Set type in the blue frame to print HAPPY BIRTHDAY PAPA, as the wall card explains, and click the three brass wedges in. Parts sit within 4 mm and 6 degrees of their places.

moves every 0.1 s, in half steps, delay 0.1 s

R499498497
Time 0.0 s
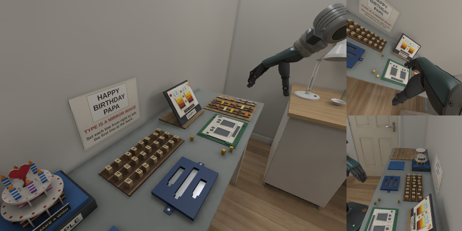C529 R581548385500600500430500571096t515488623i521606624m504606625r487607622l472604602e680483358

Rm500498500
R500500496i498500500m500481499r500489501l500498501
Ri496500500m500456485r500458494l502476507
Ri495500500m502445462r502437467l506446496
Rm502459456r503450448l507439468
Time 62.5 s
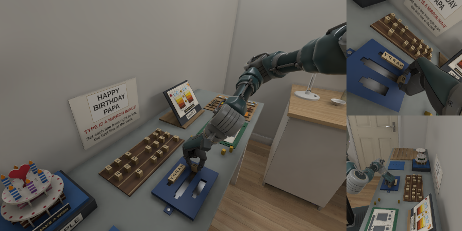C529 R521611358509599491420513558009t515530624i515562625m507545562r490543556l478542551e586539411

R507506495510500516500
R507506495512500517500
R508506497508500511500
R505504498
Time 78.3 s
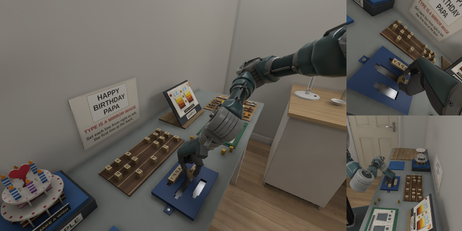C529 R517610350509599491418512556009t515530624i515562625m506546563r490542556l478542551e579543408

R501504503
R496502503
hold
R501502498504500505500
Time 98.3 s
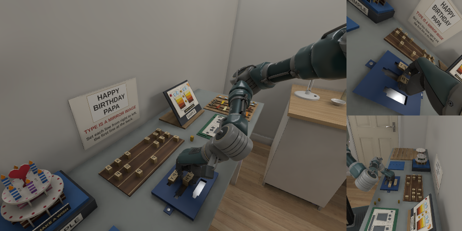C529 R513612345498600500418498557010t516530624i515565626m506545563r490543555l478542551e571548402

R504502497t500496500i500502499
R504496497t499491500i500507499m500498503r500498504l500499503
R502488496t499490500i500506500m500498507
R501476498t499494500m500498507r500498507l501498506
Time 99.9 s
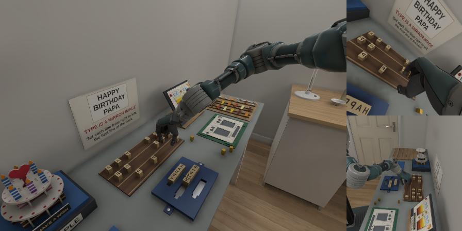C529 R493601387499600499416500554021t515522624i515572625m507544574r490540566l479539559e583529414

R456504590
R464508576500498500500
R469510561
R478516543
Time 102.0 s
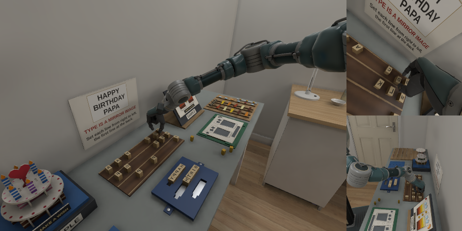C529 R483606408499600499415500552014t515526624i515567625m507544574r490540566l479539559e580528413

R499504497i500502500r500500501l500500501
R495516497
R495524497499498502500
R499524497
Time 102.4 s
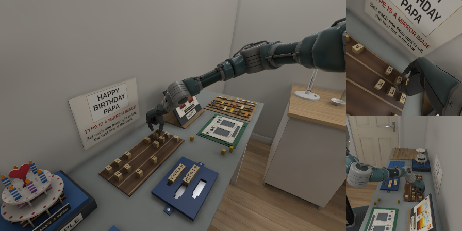C529 R482608408499600499415500552015t515526625i515567625m507544575r490540566l479539560e579530413

R502518496
R502512496
R501506498
R501502498
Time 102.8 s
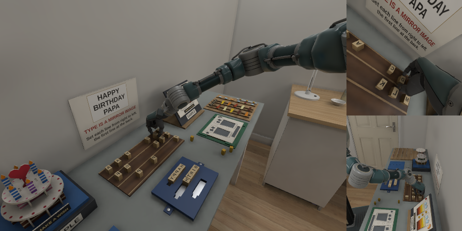C529 R482612408499600499414499552015t515526625i515567625m507544575r490540566l479539560e578531412

hold
hold
Rt500507499i500496500
hold
Rt500506500
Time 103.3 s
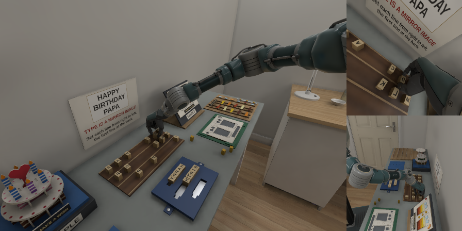C529 R482612408499600499414499552010t515530624i515565625m507544575r490540566l479539560e578531412

Rt500501500i500499500
Rt501504499i501495499m500500498r500500499l500500499
Rt501509497i501490497m500500497r500500497l500500497
R502494496t501510497i501489497m500500497l501500497
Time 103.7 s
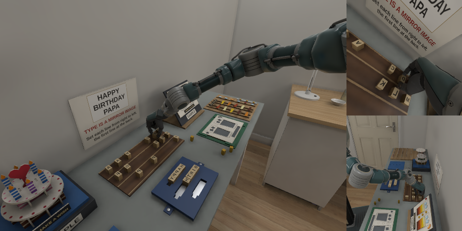C529 R482612408499600499414499552008t515531624i516564625m507544573r490540565l479539559e578531412

R502484496t500511497i501489497m500500497r500500497
R501470498t501511497m500500497r500500497l501501498
R501458498m500500497l500500498
R505456491m500500497r500500497l500500498
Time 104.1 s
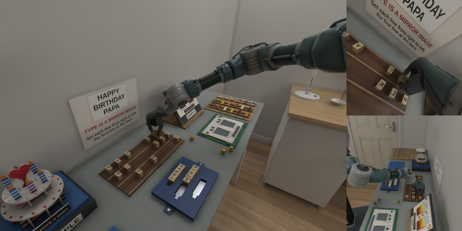C529 R482607408498600499414499552008t515532624i515564625m507544569r490540561l479540556e580529413

R510462476499500497500m500500497r500500497l500500498
R517472457497502496500
R525478437497502496500m500500497r500501497l500501498e503490504
R536486415498502495500
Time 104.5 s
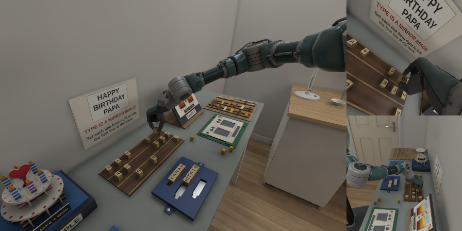C529 R485601400500600497415502552008t515532624i515564625m507544566r490540558l479540553e581527414

R543488398498502495500t501511497m500500497l500501498
R545492388496502494500
R546494387496504494500m500501498r499501499l500501499
R547498385496504494500e472518488
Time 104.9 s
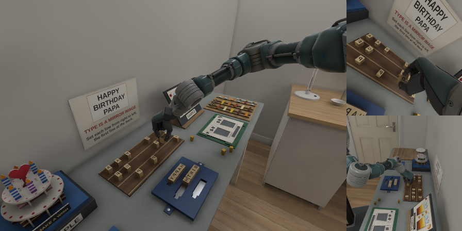C529 R494599377504600495416506554008t515532624i515564625m507545563r490541557l478541551e579529413

R546500387496502494500e465520485
R545504390496502494500r500502499e459524479
R543508394496502494500
R539510405496502494500
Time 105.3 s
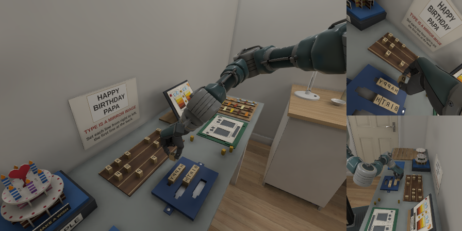C529 R504600354508599493418511556008t515532624i515564625m507545562r490543556l478542551e570535408

R532512420498502495500
R525516438497502496500
R516524459
R512526477499500497500
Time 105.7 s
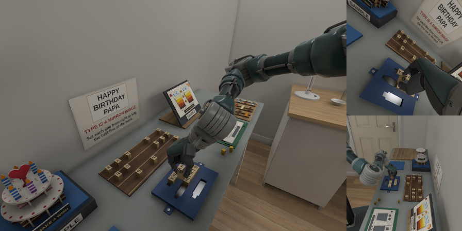C529 R509603341510599491419514557008t515532624i515564625m507545562r490543556l478542551e564542403

R507526490
R502522496
R501516498
R499508497
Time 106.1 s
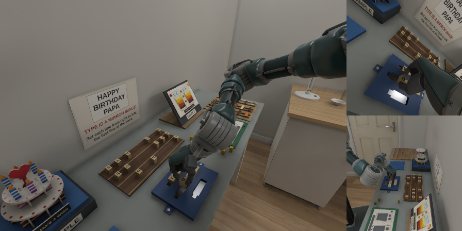C529 R510608340512599491419515557008t515532624i515564625m507545562r490543556l478542551e564544402

hold
hold
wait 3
R507504499500500504500
R509510500500500509500
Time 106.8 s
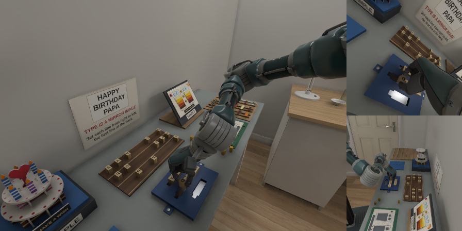C529 R509609340511599491419515557008t515532624i515564625m507545562r490543556l478542551e565545402

R506510501
R502504501
R496500503e498492504
R496502503502500501500e496492503
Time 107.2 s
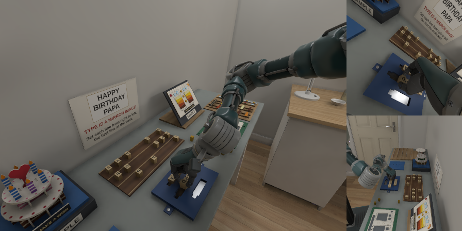C529 R510610340508599491418512557008t515532624i515564625m507545562r490543556l478542551e566545402

R500504500504500506500
R504504497508500511500
R509506496511500514500
R509508496512500517500
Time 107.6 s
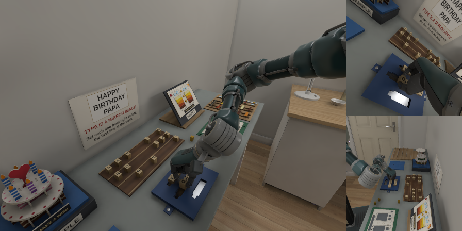C529 R510611341503600494418505557008t515531624i515563625m507545562r490543556l478542551e566546401

R508504497507500513500
R509502500
hold
R503502499
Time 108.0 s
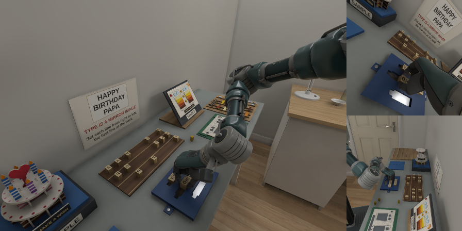C529 R511612341496600499418497557008t516532624i515564625m507545562r490543556l478542551e568548401

Rt499511497i502489497
hold
Rt499508498i501492498
Rt500503499i500497499
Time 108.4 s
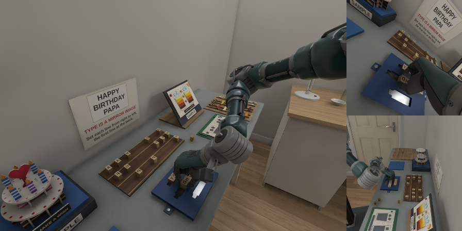C529 R511612341496600498418497557008t515532624i515564625m507545562r490543556l478542551e568548401

R503502499501498498500t500499500i500501500
Rt500498500i500501500
R501502498500500500500t500497500i500501500
Rt500496500i500502500
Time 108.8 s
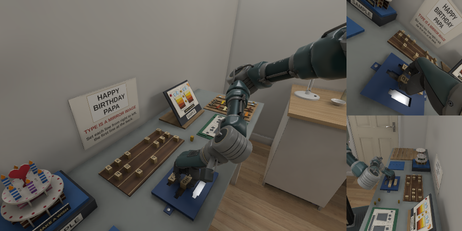C529 R511612341496600498417498556010t516531624i515566625m507545562r490543556l478542551e568547401

Rt500492501i500505500m500499502r500499501l500499501
R501496498t499489501i500507500m500499506r500499502l500500503
R502488496t499489501r500498506l500499504
R502476496i500501500m499500506r500499504
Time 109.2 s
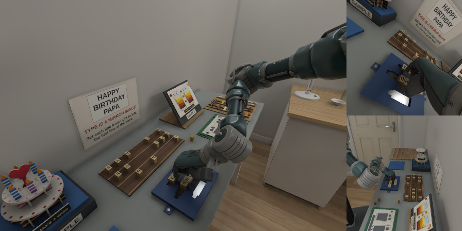C529 R511611341496600498417498556022t515521625i515573625m507544567r490542558l478541554e568547401

R499468497t500499500m499500506r500499507l501498505
R487468503502502501500t500502500r500499505l501498503
R472470506m500499503r500499503l501499503
R450476510501502498500m500500502r500500502e476478499
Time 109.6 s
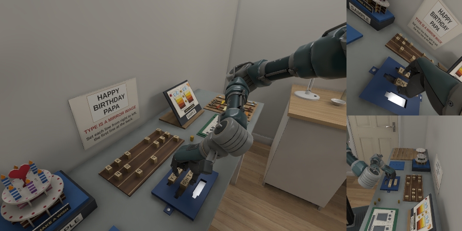C529 R508605342496600499418497557022t515521625i515572625m506544573r490540565l479539558e566545402

R430480514r500500501l500500501e469476495
R410484517501504498500l500500501e462482490
R400488521e460484486
R393490524500504500500e456486480
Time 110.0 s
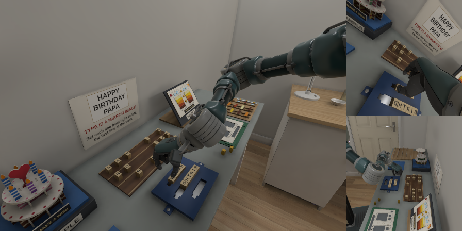C529 R490602346498600499419499559022t515521625i515572625m506544574r490540566l478539559e558541400

R393492524500504500500e456488476
R392496523500504500500e453492469
R393498524501504498500e451494464
R399502523e450492461
